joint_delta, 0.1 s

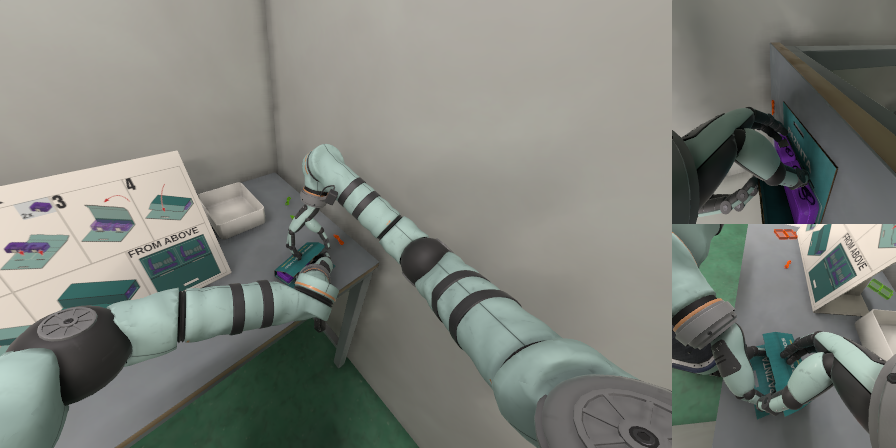R joints 68 33 -24 66 128 -142 26, 550 -186 79, -46 -26 -85, 25 88 -40, 60, tips 13 3 105, 18 76 105, 4 75 105. L joints 91 4 -91 74 36 -72 58, 546 -177 14, 66 25 -70, -41 91 -6, 54, tips 13 -6 104, 18 -73 105, 3 -73 105. Torso joints 178. Base. Head -25 31. Camera 185 -39 521, 65 -36 -67, -41 -91 9

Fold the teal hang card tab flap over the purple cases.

R528474496430480496476501t500500500i500500500m500501500 L500498498494505506493499t499500500i504501500m500500500 B500500500 E501500
